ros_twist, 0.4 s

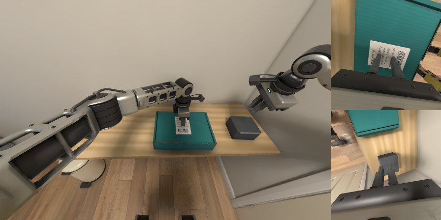R 437 -350 244, 26 0 -97, 97 0 26, 12. L 490 -92 98, 0 -11 -99, -100 3 0, 28. Base. Head 0 45. Camera 121 0 548, 71 0 -71, 0 -100 0

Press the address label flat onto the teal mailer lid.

right_twist: {linear: {x: 0.000, y: 0.000, z: 0.000}, angular: {x: 0.00, y: 0.00, z: 0.00}}
right_gripper: {position: 0.012}
left_twist: {linear: {x: -0.033, y: 0.000, z: -0.027}, angular: {x: 0.00, y: 0.00, z: 0.00}}
left_gripper: {position: 0.028}
cmd_vel: {linear: {x: 0.000, y: 0.000}, angular: {z: 0.000}}
head: {pan: 0.00, tilt: 0.00}
